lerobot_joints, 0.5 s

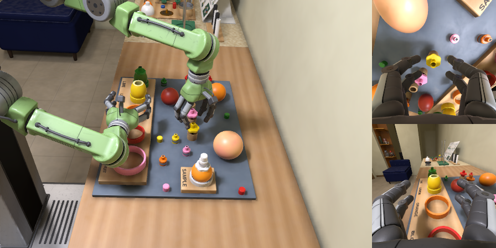R joints 13 -32 58 48 121 -117 23, 400 -15 980, 9 99 -11, 100 -9 0, 93, tips 19 -55 147, 18 55 147, -18 55 146, -18 -55 147. L joints -27 42 33 10 33 -104 89, 605 -69 958, 0 0 -100, -87 -50 0, 53, tips 19 34 147, 18 -35 147, -18 -35 147, -18 34 147. Torso joints 815. Base. Camera 519 -843 1604, 6 76 -65, 100 -3 6
{"right_j1.pos": 12.5, "right_j2.pos": -32.3, "right_j3.pos": 58.5, "right_j4.pos": 48.4, "right_j5.pos": 121.4, "right_j6.pos": -117.1, "right_j7.pos": 22.7, "right_grip.pos": 74, "right_thumb_x.pos": 18.7, "right_thumb_y.pos": -54.7, "right_thumb_z.pos": 146.7, "right_index_x.pos": 18.4, "right_index_y.pos": 54.5, "right_index_z.pos": 146.8, "right_middle_x.pos": -18.4, "right_middle_y.pos": 54.5, "right_middle_z.pos": 146.4, "right_ring_x.pos": -18.4, "right_ring_y.pos": -54.8, "right_ring_z.pos": 147.1, "left_j1.pos": -26.9, "left_j2.pos": 42.1, "left_j3.pos": 33.3, "left_j4.pos": 10.5, "left_j5.pos": 32.6, "left_j6.pos": -103.7, "left_j7.pos": 89.2, "left_grip.pos": 42, "left_thumb_x.pos": 18.9, "left_thumb_y.pos": 34.3, "left_thumb_z.pos": 147.1, "left_index_x.pos": 18.4, "left_index_y.pos": -34.6, "left_index_z.pos": 146.9, "left_middle_x.pos": -18.4, "left_middle_y.pos": -34.5, "left_middle_z.pos": 146.9, "left_ring_x.pos": -18.4, "left_ring_y.pos": 34.4, "left_ring_z.pos": 146.9, "t1.pos": 814.9, "forward.pos": 0.0, "left.pos": 0.0, "turn_left.pos": 0.0}

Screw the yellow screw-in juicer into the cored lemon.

{"right_j1.pos": 12.1, "right_j2.pos": -32.6, "right_j3.pos": 58.4, "right_j4.pos": 48.7, "right_j5.pos": 121.2, "right_j6.pos": -116.4, "right_j7.pos": 22.4, "right_grip.pos": 74, "right_thumb_x.pos": 18.7, "right_thumb_y.pos": -54.3, "right_thumb_z.pos": 146.6, "right_index_x.pos": 18.4, "right_index_y.pos": 54.6, "right_index_z.pos": 146.7, "right_middle_x.pos": -18.4, "right_middle_y.pos": 55.5, "right_middle_z.pos": 147.2, "right_ring_x.pos": -18.4, "right_ring_y.pos": -55.2, "right_ring_z.pos": 147.1, "left_j1.pos": -26.6, "left_j2.pos": 41.5, "left_j3.pos": 33.9, "left_j4.pos": 10.5, "left_j5.pos": 32.7, "left_j6.pos": -103.8, "left_j7.pos": 89.0, "left_grip.pos": 42, "left_thumb_x.pos": 18.8, "left_thumb_y.pos": 34.3, "left_thumb_z.pos": 147.1, "left_index_x.pos": 18.4, "left_index_y.pos": -34.9, "left_index_z.pos": 146.9, "left_middle_x.pos": -18.4, "left_middle_y.pos": -34.9, "left_middle_z.pos": 146.9, "left_ring_x.pos": -18.4, "left_ring_y.pos": 34.7, "left_ring_z.pos": 146.9, "t1.pos": 814.8, "forward.pos": 0.0, "left.pos": 0.0, "turn_left.pos": 0.0}
